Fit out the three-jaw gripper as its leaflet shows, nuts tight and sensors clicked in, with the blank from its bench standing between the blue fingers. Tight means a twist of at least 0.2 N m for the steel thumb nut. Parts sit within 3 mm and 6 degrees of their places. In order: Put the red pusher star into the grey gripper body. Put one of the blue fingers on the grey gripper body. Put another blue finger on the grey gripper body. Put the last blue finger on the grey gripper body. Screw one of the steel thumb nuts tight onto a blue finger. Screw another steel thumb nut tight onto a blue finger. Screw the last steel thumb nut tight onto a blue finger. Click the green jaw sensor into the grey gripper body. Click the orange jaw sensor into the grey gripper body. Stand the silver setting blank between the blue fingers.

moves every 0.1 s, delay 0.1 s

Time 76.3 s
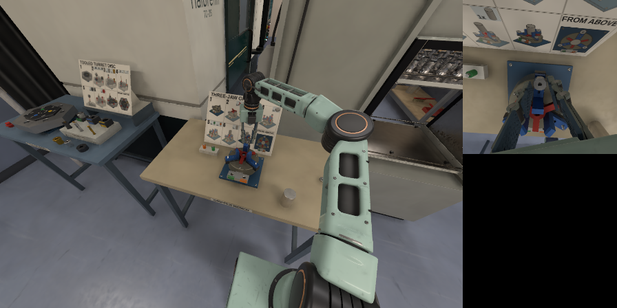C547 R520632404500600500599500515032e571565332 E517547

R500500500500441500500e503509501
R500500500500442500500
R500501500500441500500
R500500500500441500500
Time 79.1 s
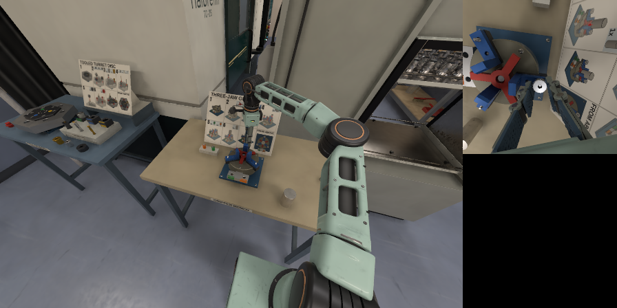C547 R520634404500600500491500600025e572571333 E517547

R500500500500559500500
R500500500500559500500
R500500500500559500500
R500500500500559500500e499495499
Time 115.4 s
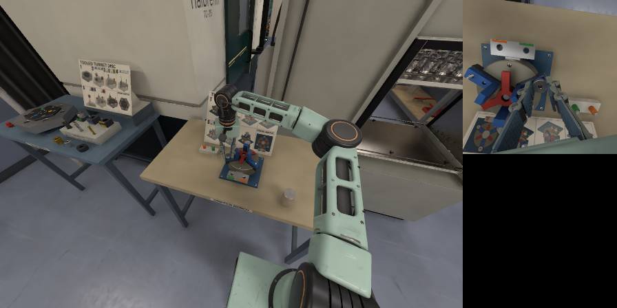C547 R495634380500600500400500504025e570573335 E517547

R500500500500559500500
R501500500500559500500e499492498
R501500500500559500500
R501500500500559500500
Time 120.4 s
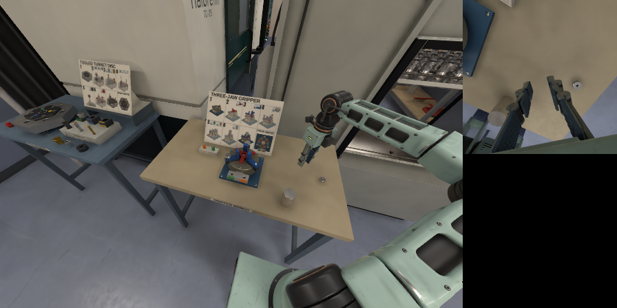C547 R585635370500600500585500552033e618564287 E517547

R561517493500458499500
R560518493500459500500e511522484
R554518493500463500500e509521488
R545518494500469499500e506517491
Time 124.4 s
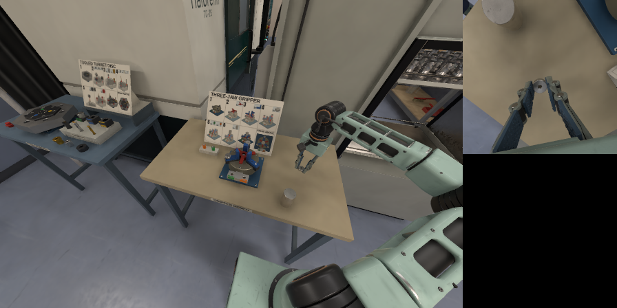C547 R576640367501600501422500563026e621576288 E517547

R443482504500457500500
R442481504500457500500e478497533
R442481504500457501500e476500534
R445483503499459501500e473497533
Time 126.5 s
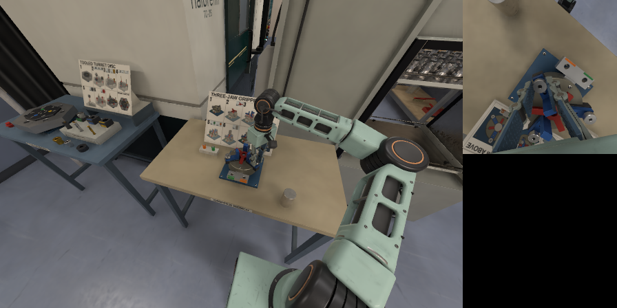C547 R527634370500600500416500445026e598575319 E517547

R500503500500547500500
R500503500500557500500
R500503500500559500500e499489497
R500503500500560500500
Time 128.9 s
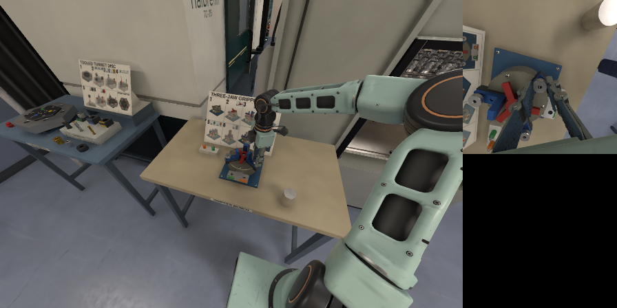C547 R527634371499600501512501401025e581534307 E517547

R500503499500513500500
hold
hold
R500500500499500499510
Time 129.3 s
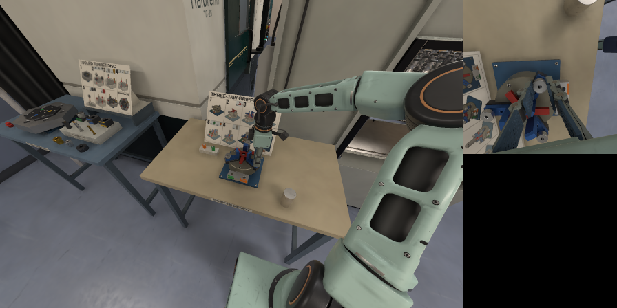C547 R527634371499600501492501400025e577531305 E517547

R500496500499496499506
R500494500500475500500e509507501
R500494499500453500500e517514504
R500497500500444500500e518518506
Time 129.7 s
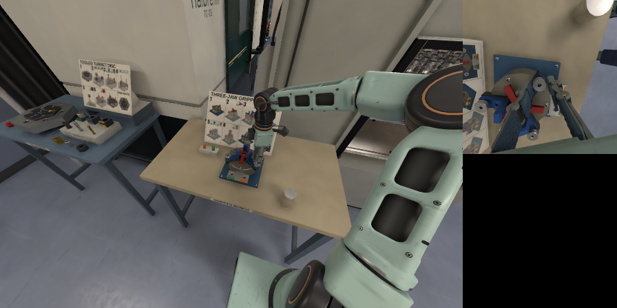C547 R528632370500600500518500402032e579532306 E517547

R500499501500441500500
R500500500500441500500
R500500500500442500500e515521507
R500500500500441500500
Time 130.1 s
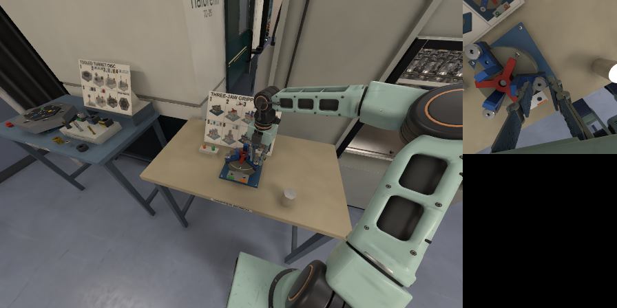C547 R527631370500600500588500452032e586539308 E517547

R500500500500441500500
R499500500500441500500e511521508
R500501500500441500500
R500501500500441500500
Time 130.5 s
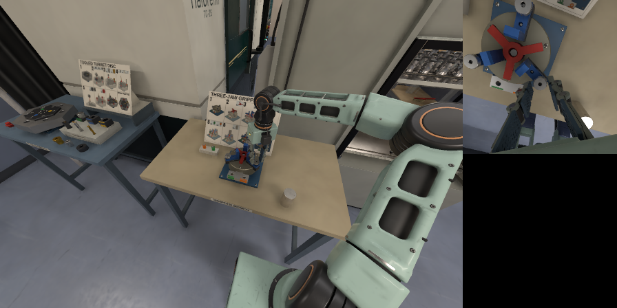C547 R527631370500600500592500539032e592549311 E517547

R500500500500441500500e507521507
R500500500500442500500
R500501500500441500500
R500500500500442500500e504518506
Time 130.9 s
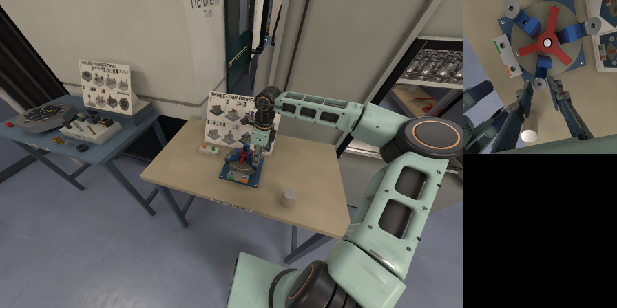C547 R527631370499600500527500596032e595558314 E517547

R500500500500441499500
R500500500500441499500e502517506
R499500500500441500500
R500501500499441500500
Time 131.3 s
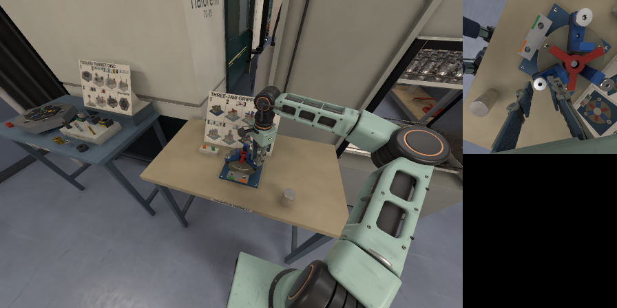C547 R527631370500600501441500581032e597565316 E517547

R500500500500442500500e501516505
R500501500500442500500
R500503500500442500500
R500504500500441499500e500514504
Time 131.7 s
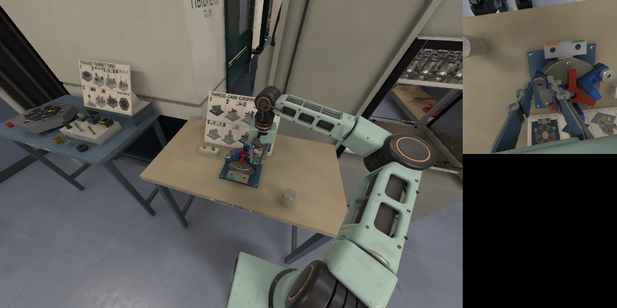C547 R527632370500600500400500505032e598572318 E517547

R500504500500446499500e500515504
R500503500500466500500
R499501500500489500500
R500500500500498500500
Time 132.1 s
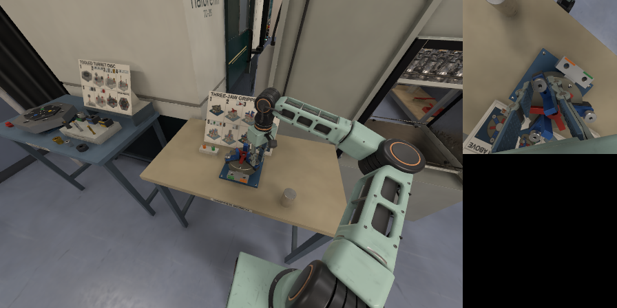C547 R527633370500600500417500445032e598577319 E517547

hold
hold
R500501500500500500468
R500502500500504500500
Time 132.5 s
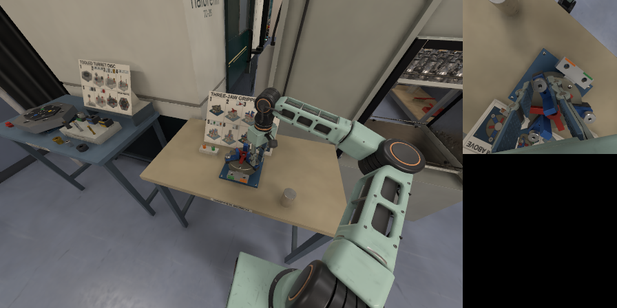C547 R527633370500600500417500444031e598577319 E517547

R500502500500525500500
R500502500500548500500e500491498
R500502500500557500500
R500502500500559500500e498488498
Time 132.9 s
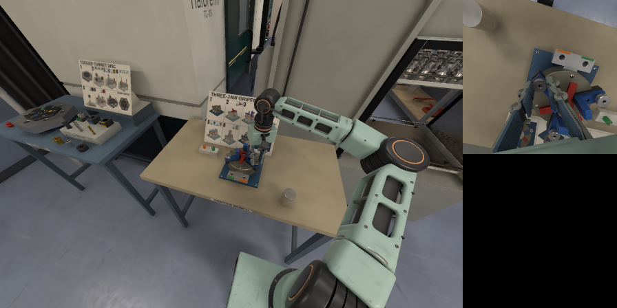C547 R527634370500600500401500489026e598575319 E517547

R500502500500559500500
R500502500500560500500e499489497
R500502500500559500500
R500502500500560500500e498487497
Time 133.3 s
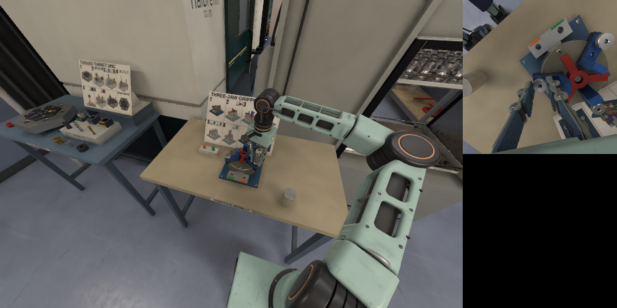C547 R527633370500600500429500571026e597569317 E517547

R500502500500559500500
R500502500500560500500e497486496
R500502500500559500500
R500502500500559500500
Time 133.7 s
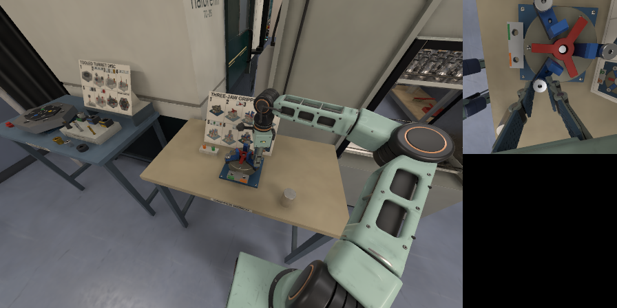C547 R527633371500600500511500599026e596563316 E517547

R500502500500559500500e496484495
R500502500500560500500
R500502500500559500500e494483495
R500502500500559500500
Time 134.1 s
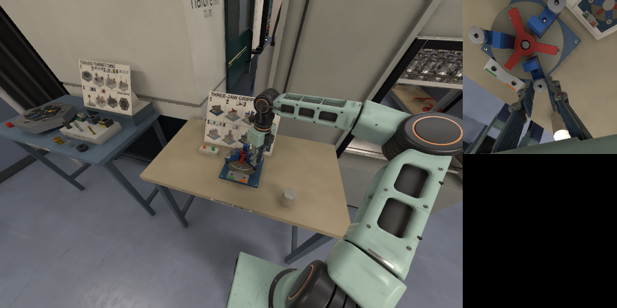C547 R527633371500600500585500553026e594555313 E517547

R500502500500560500500
R500502499500559500500e490481494
R500502499500558500500
R500502499500559500500e488481495
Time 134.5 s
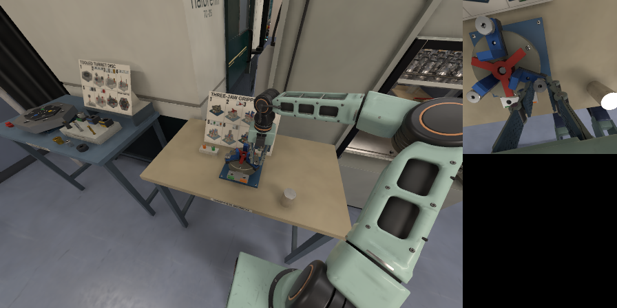C547 R527633371500600500594500467026e590546311 E517547

R500502500499560500500
R500502500499559500500
R500502500500559499500e483482494
R500502500500554499500
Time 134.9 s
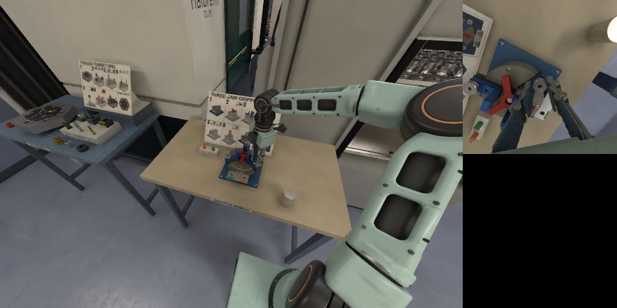C547 R527634371499600500532500405026e584538308 E517547

R500502500500533500500
R500502500500512500500
hold
hold
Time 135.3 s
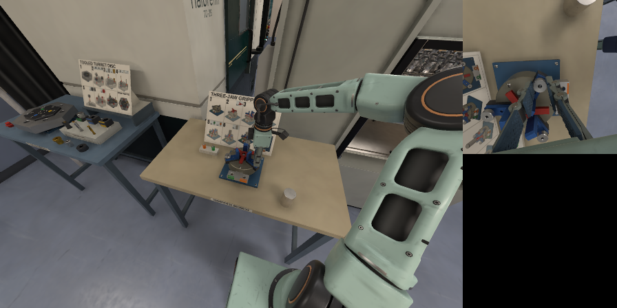C547 R527633371500600500491500400026e580533306 E517547

R500500500500499500510
R500497500500495500506
R500494500500474500500
R500494500500452500500e514514505
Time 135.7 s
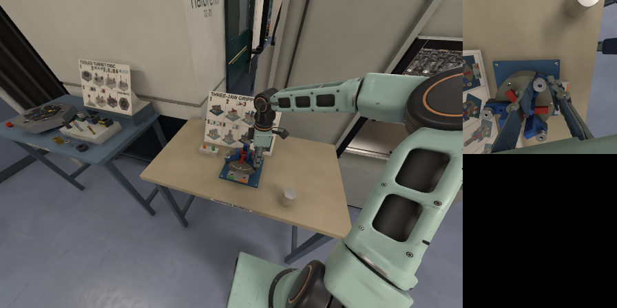C547 R527632370500600500499500400032e580533306 E517547

R500497500500444500500e517520508
R500500500500442500500
R500500500500442500500
R499500500500441500500e513521508
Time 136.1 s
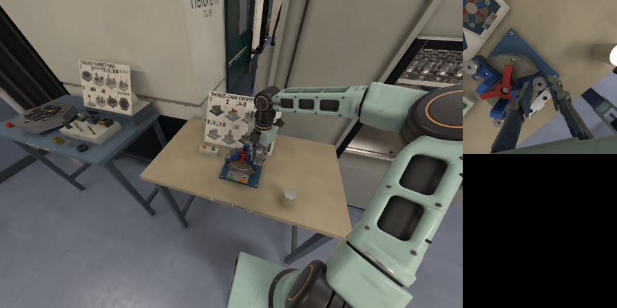C547 R527631370500600500575500434032e587540308 E517547

R499500500500441500500
R500501501500442500500
R500501500500440500500e510522507
R500500500500441500500
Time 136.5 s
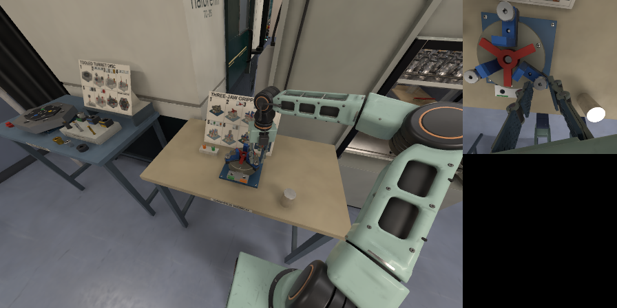C547 R527631370500600500599500517032e592549311 E517547

R501500500500441500500e508520506
R500500500500441500500
R500501500500442500500e505519506
R499501500500442500500
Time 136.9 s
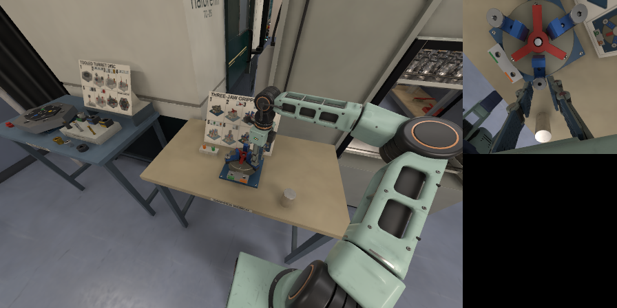C547 R527632370500600500557500582032e595558314 E517547

R500501500500441500500e503517505
R500500500500441500500
R500500500500442500500e502516505
R500500500500441500500
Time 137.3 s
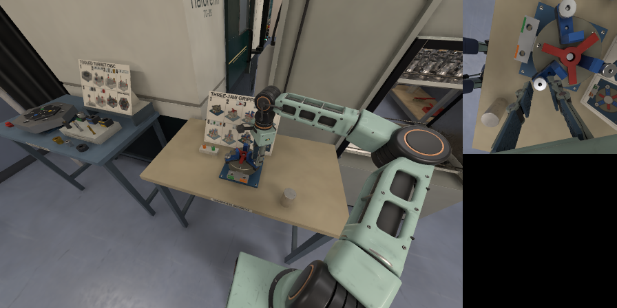C547 R527631370500600500461500592032e597565316 E517547

R500501500500441500500e501515505
R500501500500441500500
R500501500500442500500e501515504
R500502500500442499500
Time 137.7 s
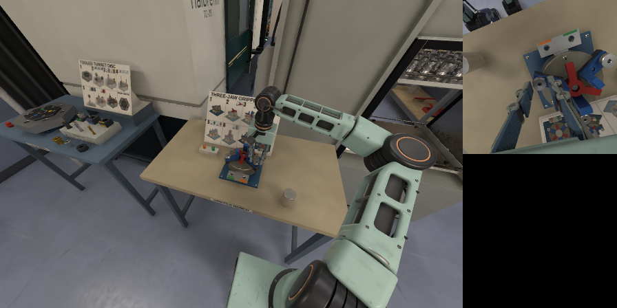C547 R527632370499600500404499528032e598572318 E517547

R499504500500440500500e500515504
R500505500500445500500e500513503
R500504500500466500500e500508502
hold
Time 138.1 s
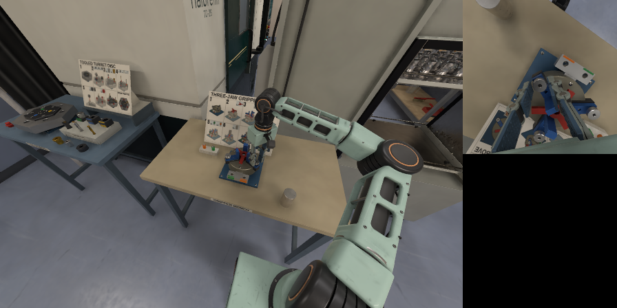C547 R527633370500600500415500448032e598578319 E517547

hold
hold
R500501500500500500468
R500501500500504500500
R500501500500525500500
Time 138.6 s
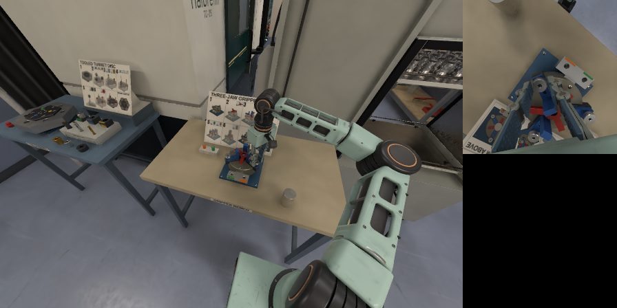C547 R527634370500600500417500444029e598579320 E517547

R500501499500547500500e500492498
R500501500500557500500
R500501500500559500500e500490497
R500501500500560500500
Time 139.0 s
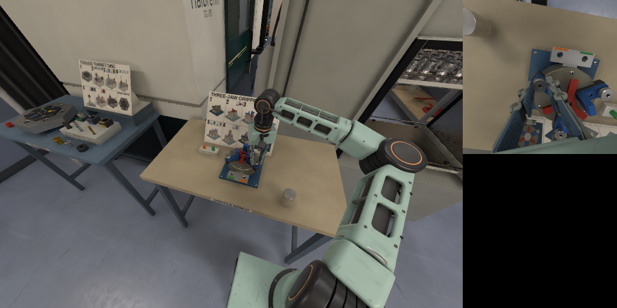C547 R527634370500600500400500500025e598575319 E517547

R500501500500559500500e499488497
R500501500500559500500
R500501500500559500500e499488497
R500501500500559500500
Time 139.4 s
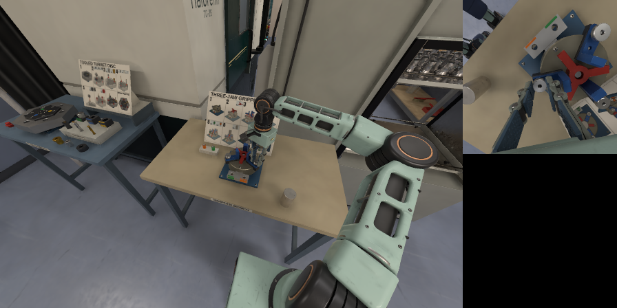C547 R527634370500600500438500578025e597569317 E517547

R500500500500559500500e498486496
R500500500500559500500
R500500500500559500500e496485496
R500500500500559500500
